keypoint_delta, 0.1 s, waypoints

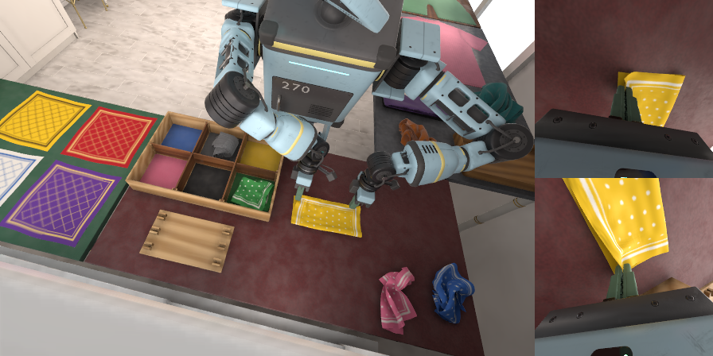R 180 769 385, -7 93 -37, -29 -37 -88, 2. L 379 770 360, -3 99 -15, -27 -15 -95, 1. Base. Camera 793, 7 86 51, 100 -9 0

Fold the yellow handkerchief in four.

R500502506499499497501503505 L500503501502500507500499499 B499500500
